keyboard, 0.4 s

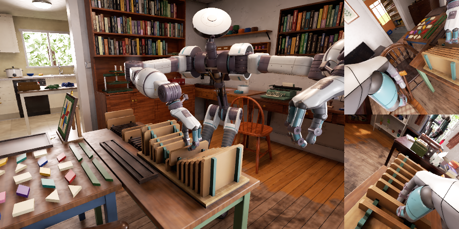R 75 364 835, -1 100 5, 63 4 -78, 8, tips 20 46 154, 31 74 154, 6 73 153. L 355 207 515, 0 100 0, 97 0 23, 17, tips 19 -40 153, 30 -78 155, 6 -78 155. Base. Camera 487, 0 26 97, 100 1 0

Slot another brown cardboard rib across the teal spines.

R> f15 w1 x8 L> x1
